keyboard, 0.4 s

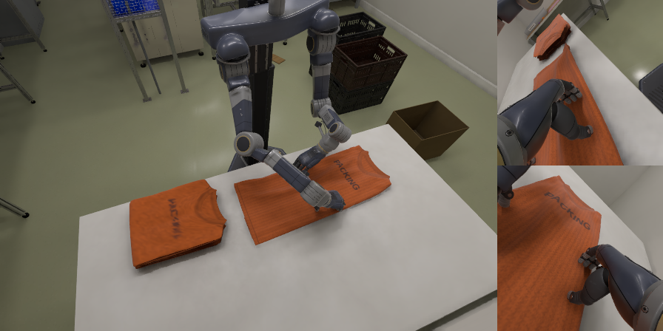R 311 931 453, 1 100 0, 94 0 35, 65, tips 15 7 124, 21 87 126, 4 87 125, -13 88 122, -27 87 110. L 241 919 638, 0 100 0, 93 0 36, 65, tips 15 -7 124, 21 -87 125, 4 -87 125, -12 -87 122, -28 -89 109. Base. Camera 1748, -1 81 58, 100 1 0

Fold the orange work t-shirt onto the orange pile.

R> f4 x1 L> f2 w1 x1
